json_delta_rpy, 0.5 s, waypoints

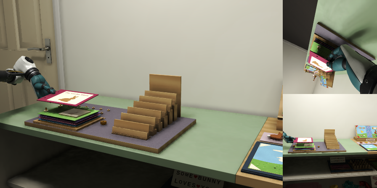R 360 -354 114, -42 -91 2, 5 -4 -100, 0, tips 14 42 124, 22 55 125, 5 54 125, -10 43 56, -22 42 51. Base. Camera -793 -989 400, 95 21 -23, 21 -98 -1

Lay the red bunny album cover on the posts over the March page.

{"arm": {"position": {"x": -8.6, "y": 9.6, "z": -21.1}, "rotation": {"roll": 1.0, "pitch": 3.6, "yaw": -0.4}, "thumb": {"thumb_x": 2.0, "thumb_y": 25.9, "thumb_z": -12.0}, "index": {"index_x": -1.9, "index_y": -13.7, "index_z": -5.8}, "middle": {"middle_x": -0.6, "middle_y": -12.9, "middle_z": -6.8}, "ring": {"ring_x": -0.1, "ring_y": 0.3, "ring_z": -0.2}, "little": {"little_x": 0.8, "little_y": -0.9, "little_z": -0.1}}, "base": {"forward": 0.0, "left": 0.1, "turn_left": 0.0}}
